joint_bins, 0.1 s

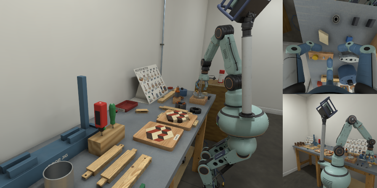R joints 53 12 125 13 38 -124, 212 -299 56, 0 1 -100, 47 88 1, 45, tips 0 -30 133, 26 15 132, -26 15 133. Torso joints 233. Base. Camera 60 1434 487, 39 -87 -29, -91 -42 2

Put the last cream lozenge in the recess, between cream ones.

132 131 129 130 124 122 80 128 128 128 128 128 128 128 128 128 128 128 128 128
